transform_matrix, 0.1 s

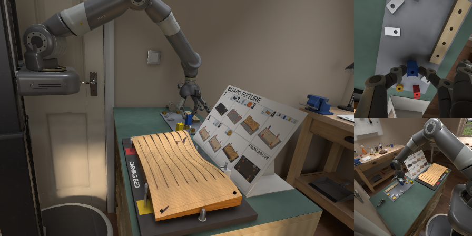R 697 -84 68, 8 1 -100, 99 7 8, 26, tips 0 -27 176, 30 115 165, 0 22 178, -30 118 162. Base. Camera 71 -995 407, 49 81 -32, 87 -49 9
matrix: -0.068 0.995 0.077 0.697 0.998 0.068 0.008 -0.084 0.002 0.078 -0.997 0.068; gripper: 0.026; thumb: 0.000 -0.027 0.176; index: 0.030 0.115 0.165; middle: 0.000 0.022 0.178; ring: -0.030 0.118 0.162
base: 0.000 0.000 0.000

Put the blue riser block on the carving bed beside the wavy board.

matrix: -0.068 0.995 0.077 0.696 0.998 0.068 0.008 -0.083 0.002 0.078 -0.997 0.069; gripper: 0.011; thumb: 0.000 -0.024 0.175; index: 0.030 0.117 0.163; middle: 0.000 0.017 0.176; ring: -0.030 0.112 0.166
